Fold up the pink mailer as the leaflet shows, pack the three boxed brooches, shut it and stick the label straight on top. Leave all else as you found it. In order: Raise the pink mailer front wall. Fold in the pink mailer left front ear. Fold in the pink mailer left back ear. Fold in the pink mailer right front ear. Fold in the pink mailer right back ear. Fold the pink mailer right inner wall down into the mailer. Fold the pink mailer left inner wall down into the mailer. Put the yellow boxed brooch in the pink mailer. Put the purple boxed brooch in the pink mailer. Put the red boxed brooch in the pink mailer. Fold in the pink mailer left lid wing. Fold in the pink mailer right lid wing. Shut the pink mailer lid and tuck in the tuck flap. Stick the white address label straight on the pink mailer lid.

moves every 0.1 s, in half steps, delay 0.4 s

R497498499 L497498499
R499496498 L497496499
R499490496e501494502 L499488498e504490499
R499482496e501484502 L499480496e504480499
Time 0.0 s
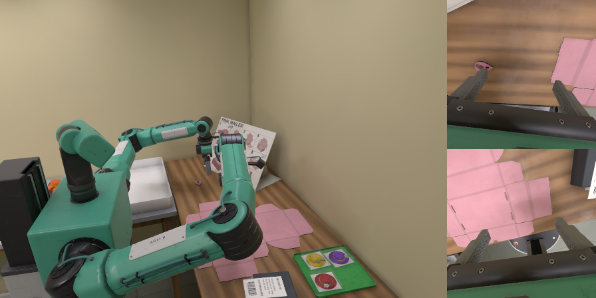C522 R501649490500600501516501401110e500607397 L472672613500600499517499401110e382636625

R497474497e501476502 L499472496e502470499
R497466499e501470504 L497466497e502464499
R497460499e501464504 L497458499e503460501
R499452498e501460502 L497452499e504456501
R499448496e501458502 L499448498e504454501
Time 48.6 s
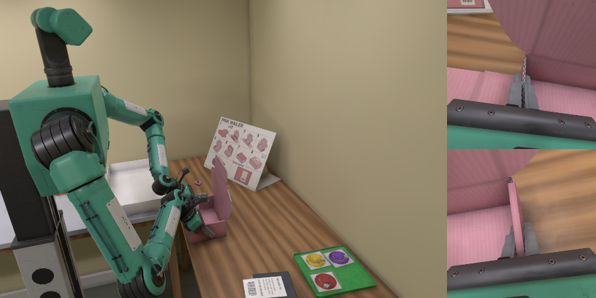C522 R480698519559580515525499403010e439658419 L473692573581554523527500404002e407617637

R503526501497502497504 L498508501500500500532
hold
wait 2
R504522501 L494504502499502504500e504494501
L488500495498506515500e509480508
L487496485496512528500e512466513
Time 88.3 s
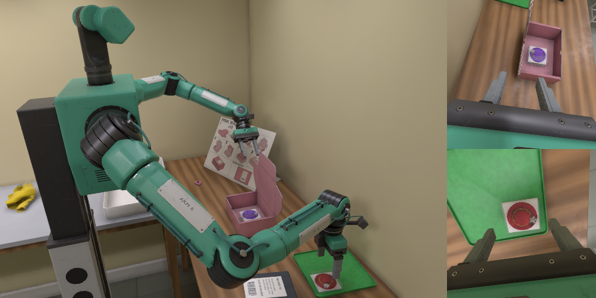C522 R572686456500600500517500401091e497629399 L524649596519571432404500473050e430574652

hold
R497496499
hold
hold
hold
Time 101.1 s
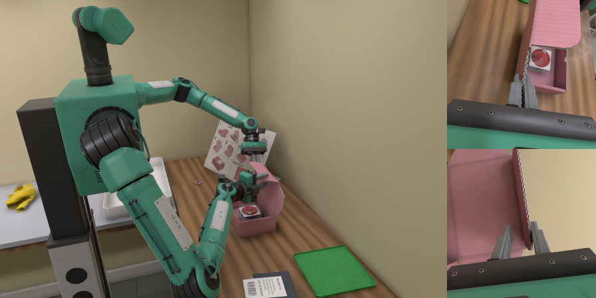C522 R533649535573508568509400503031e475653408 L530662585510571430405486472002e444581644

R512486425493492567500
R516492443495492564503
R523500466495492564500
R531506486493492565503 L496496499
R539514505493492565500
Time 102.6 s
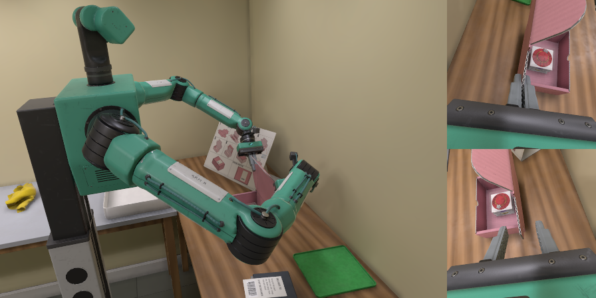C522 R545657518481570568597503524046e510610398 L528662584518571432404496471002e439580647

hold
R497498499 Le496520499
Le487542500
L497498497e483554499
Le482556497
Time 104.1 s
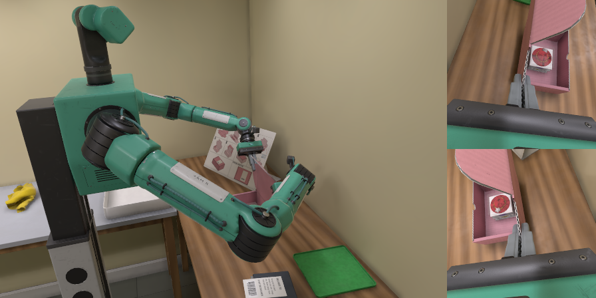C522 R544662523480571568597504524003e510614404 L528662584517571432404496471002e430603645

L499496496e495564462
Le497564457
Le500562452
R497500499500502500500 L499496496497498499500e497558451
R493500498497520499500 L494496495497480499500e477544472
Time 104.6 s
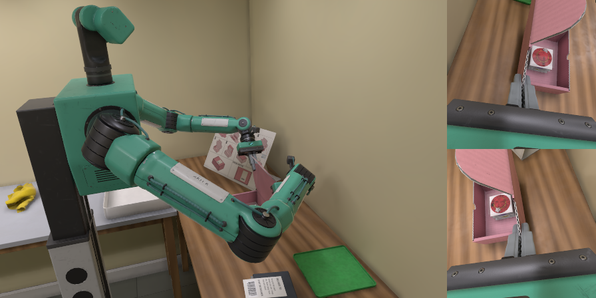C522 R544662523481571568597504524003e510614403 L528662584517572432404496471002e426622637

R488500495497542499500 L489496493497460499500
R482498497497550499500 L484494490499450498500
R481498500497552499500 L484492490499448498500
R482500501497552499500 L488494489499448498500
R484502503497552499500 L490498486499448498500
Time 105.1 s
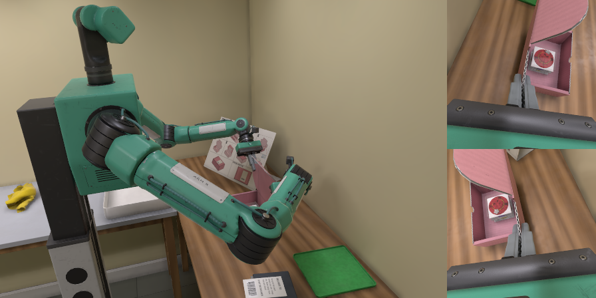C522 R544662523488571569599504514003e510613402 L527663584524572435408496462002e423633629

R483502505497552497500 L490498486499448496500
R481500508498552494500 L487496485498448494500
R481502508500552494500 L488496483500450494500e469546455
R483504507500552494500 L490498480500452492500
R484504509501550491500 L490500480497450490500
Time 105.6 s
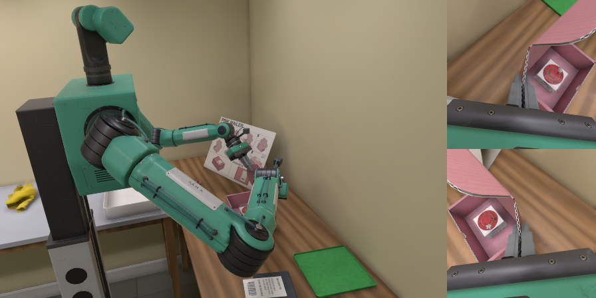C522 R539662523523571566594502465003e505616396 L524662582553572456437499422002e407637630

R483504512503550489500 L490502480496450487500
R481506512505550488500 L489502478497452484500
R480506510507550487500e459560571 L489502478497452482500
R478508511510550484500e457554572 L489504476494452481500
R478510509511548482500e455548570 L487506477495454476500
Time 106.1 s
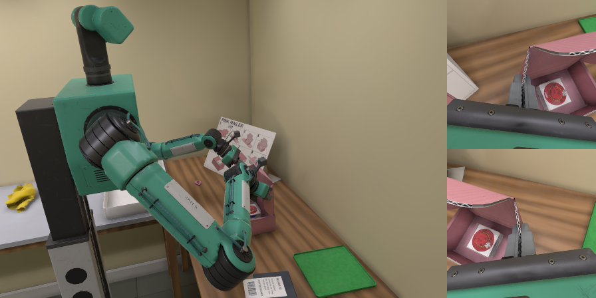C522 R535662524557567548565499424003e496634405 L521662578572568489483503402002e397649617

R476514505511530474500e459536536 L481510481499472469500
R474520498510510465500e465522496 L477514486503492463500
R473524494509500462500e471516480 L475518487507502462500
R475524493507500462500e474512483 L477518488508502464500
R479524494506500467500 L479518488507502469500e441496432
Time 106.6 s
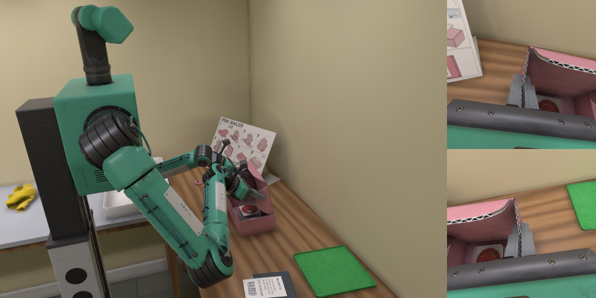C522 R529664526584550520522502403003e481652424 L517664574582550526530500405002e385666580

R484522496504500472500 L484518488506502473500e456496424
R491516497503500482500 L491512490504502484500e477498446
R496506499500500492500 L495504491e494498481
Le501500504
L500502494
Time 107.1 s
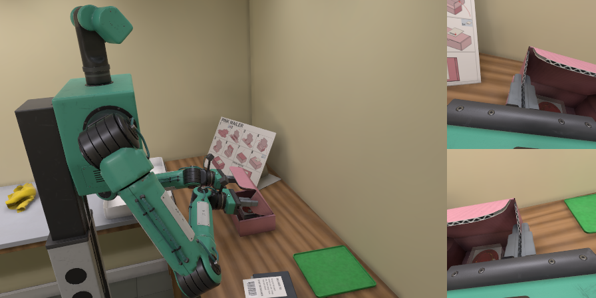C522 R523669525595520523523503403003e475655420 L511670572594520529530498405002e366665563

L500500494498502501520
hold
hold
hold
L497500497
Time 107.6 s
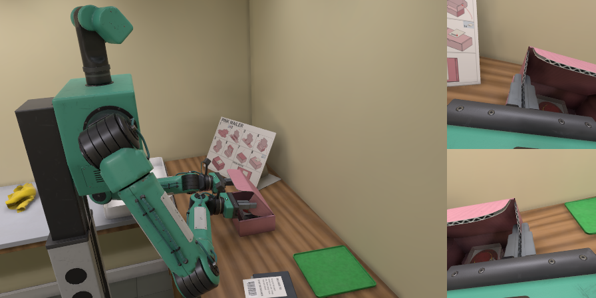C522 R523670525596518523523503403003e474655420 L510670572594517529530498405002e365665559

L474494491
L447486483501502502505
L439476485505512511500
L450466493509524522508
L471462503512534532500e514462701
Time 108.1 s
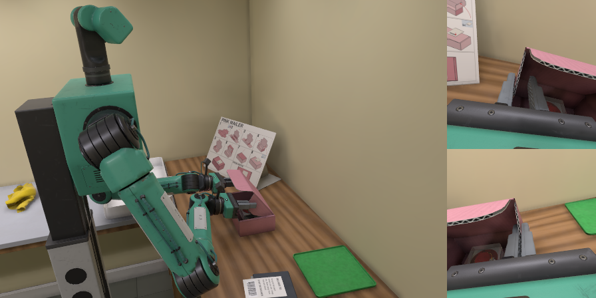C522 R523670525596517523523502403003e474655420 L510670571594517528529497404022e365665560

L488460508516542539508e548454697
L495456506519546542500e580436697
L495454506520548544507e602412697
L495456506520548546500e614396672
L497456505520548546505e617398634
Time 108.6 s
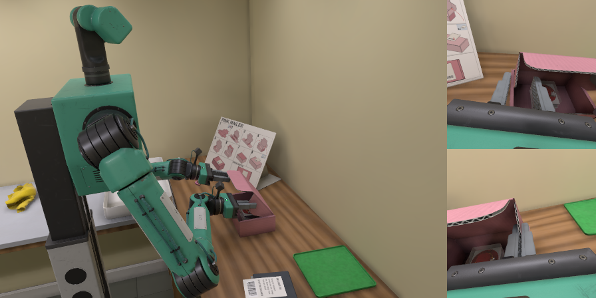C522 R523670525596517523523501403003e474655420 L498662570594533512510508401043e357658586

L504460499520548546500e622418590
L511466488520548546500e630446550
L524478470519548547500e647476509
L538488453519548547500e664494477
L547492442520548544500e674496453
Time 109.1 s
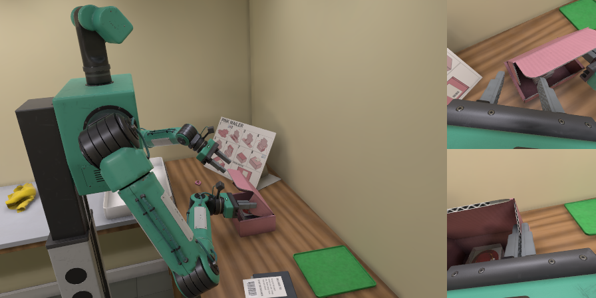C522 R523670525596517523523501403003e474655420 L497651572571569485461520410055e383636632

L549496435520548544500
L548498433520546544500e665470432
L548500433520546544500e659438438
L543506436519544540500e641422440
L536514441516540537500e618424436
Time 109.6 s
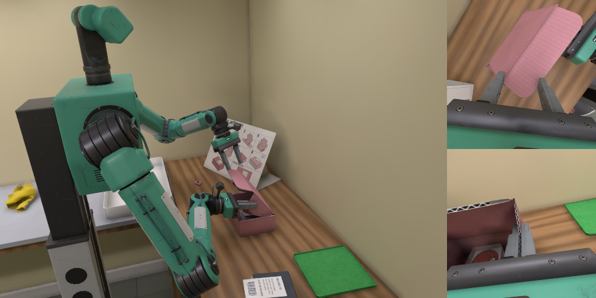C522 R523670525596517523523501403003e474655420 L506647562526594477421507440055e423629633

L517528455512526526500e577448451
L499540471506514513500e536474474
L485546486e506498494
R498500501500500500520 L477542493
L482526495500500500500
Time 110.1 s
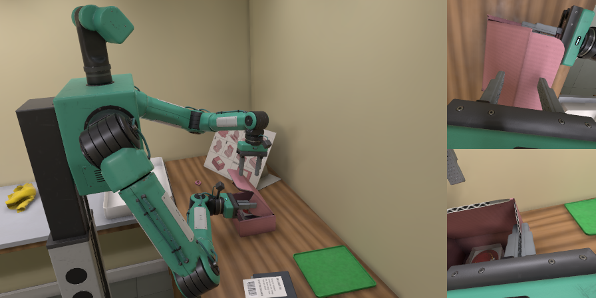C522 R523670525596517523523502403003e474655420 L518649545481598492406479475055e463613615

L491510497
hold
R497498499
R475494493
R447488485501500502495
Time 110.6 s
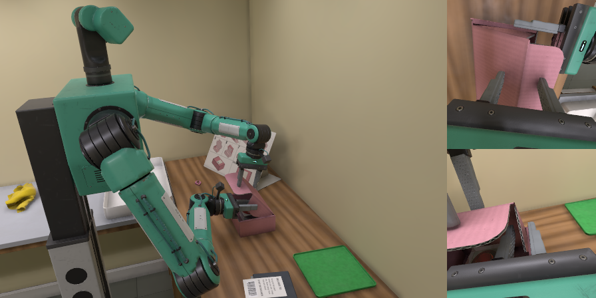C522 R523670525596517523523502403023e474656420 L515659542476597495405476478055e466612613

R447486472504496513500
R467484460507490529492e499484442 L499498498
R497486451512484545500e521464420
R523488447515480554500e538444407
R540492452516478560500e548428406
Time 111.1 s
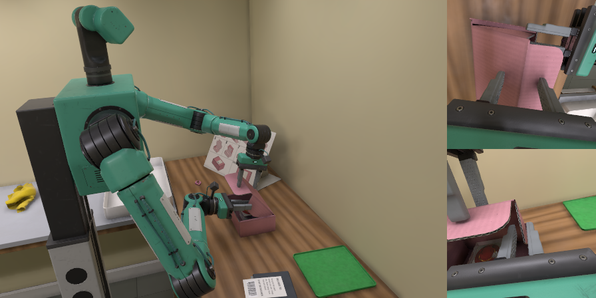C522 R515669522595521525524504403018e471657416 L515659542476597495405476478055e466612613

R543496462517478562491e553416415
R548504479515478562500e560414436 L498500501
R554514498515478562500e564418462
R557520514516480558500e565430488
R560522524515480554500e566440509
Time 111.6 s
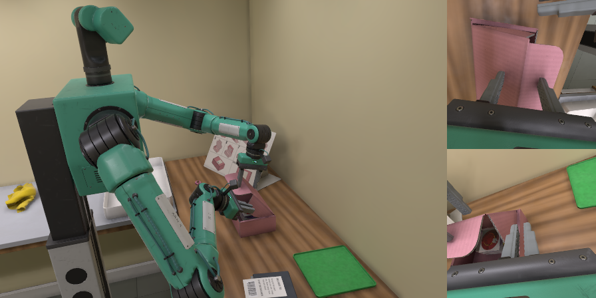C522 R519666511572554543533528410000e477646397 L515659541476597495405476478056e466612613

R559524528512480553500e563452529
R559522528511482551500e547480544
R556524531513484548500e524520566
R549532550513484550500e515546598
R538540570513482550500
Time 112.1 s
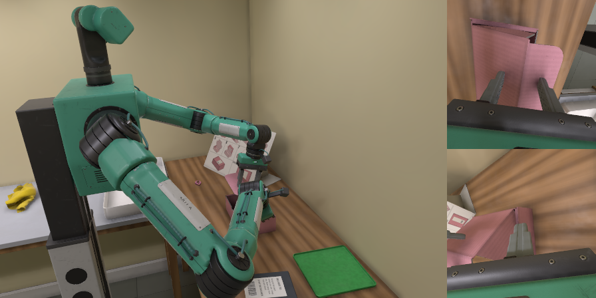C522 R535671512526574562526557422000e493626388 L515659541476597495406476478055e466612613

R515544590511486536500
R491544599506492519500
R473540584503496510500
R470528559502498506500
R469518535
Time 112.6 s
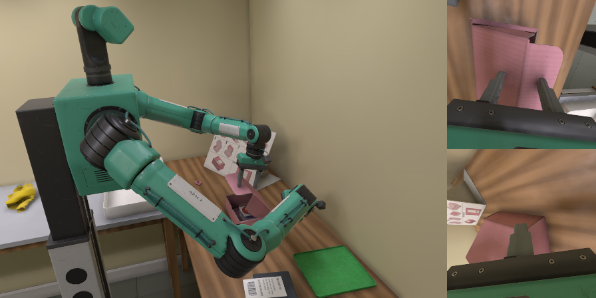C522 R549680526482567572508574433000e502630410 L515659541476597495405476478056e466612613

R471510521 L497502499501500497500
R480504508 L499514498503500482500
L500532500506500465500
L500542500509500455500
L501546502512498450500
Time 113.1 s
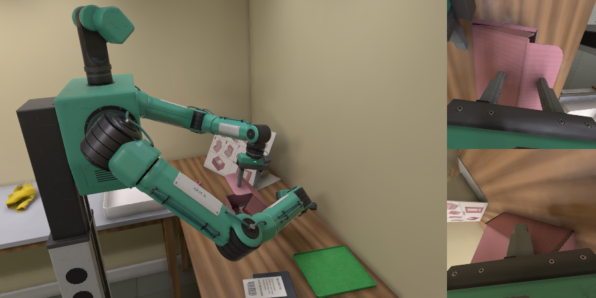C522 R542688544474563573504576435000e502636430 L515659542477597495405476478055e466612613

L500544500510498451500
L497542499509500455500
L495538497506502465500
L493534498504500474500
L489530497503500489500
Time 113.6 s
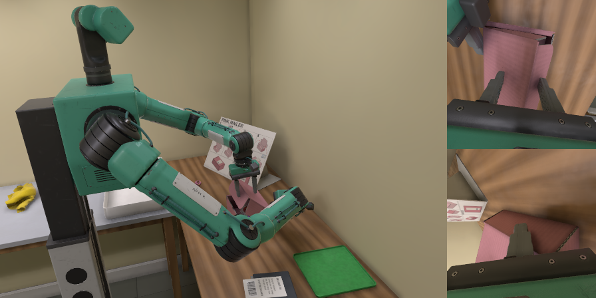C522 R541689544474564573504576435000e501636430 L515668542511599503403511477056e460615617

L484526496501500502511
L478524496495500518500
L474518496493500531522
L469524495494502535500
L478524496493500531512
